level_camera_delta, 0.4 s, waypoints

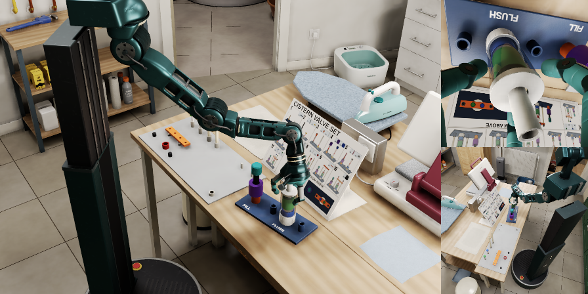R 222 1281 1525, -10 97 22, -40 -24 88, 67, tips 0 -42 152, 36 21 153, -36 21 153. Base. Camera 1431, -1 58 81, 100 1 0

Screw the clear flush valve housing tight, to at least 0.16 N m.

R501500501500417499490t500505500i495497500m505497500 B500500500
